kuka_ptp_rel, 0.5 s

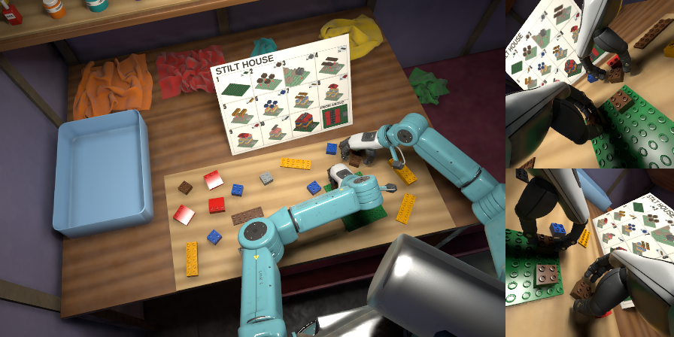R joints 68 31 -52 79 71 -66 -22, 615 -146 819, 0 0 -100, 57 82 0, 47, tips 15 15 124, 24 77 125, 6 77 125. L joints 76 -2 -80 86 25 -99 89, 531 -64 819, 0 0 -100, -98 -20 0, 25, tips 15 -26 124, 24 -66 125, 7 -67 125. Torso joints 218. Base. Camera 114 217 1851, 46 -4 -89, -20 -98 -7

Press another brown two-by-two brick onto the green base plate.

R: PTP_REL {A1 -0.71, A2 -0.19, A3 -0.11, A4 -0.71, A5 -0.15, A6 0.84, A7 -0.75}
R: GRIP(13.5)
R: SET_thumb({thumb_x 0.0, thumb_y 10.1, thumb_z 0.1})
R: SET_index({index_x -0.9, index_y -8.6, index_z 0.1})
R: SET_middle({middle_x 0.0, middle_y -7.3, middle_z 0.2})
L: PTP_REL {A1 2.10, A2 0.00, A3 -2.43, A4 -0.24, A5 2.61, A6 0.96, A7 2.14}
L: GRIP(10.1)
